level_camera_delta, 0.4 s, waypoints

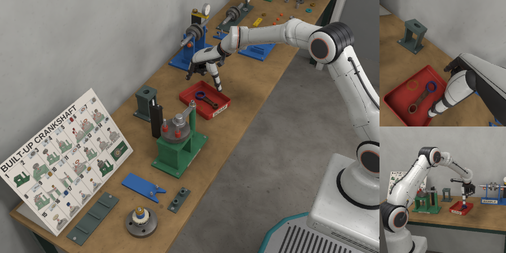R 60 1026 1244, 0 100 0, -86 0 50, 96, tips 22 -15 175, 22 143 178, 9 62 106, -14 57 94, -30 56 85. Base. Camera 1111, 0 73 69, 100 0 0

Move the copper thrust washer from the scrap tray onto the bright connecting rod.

R497504487500504501474t500520501i500484500m500500500r500500500l500500500
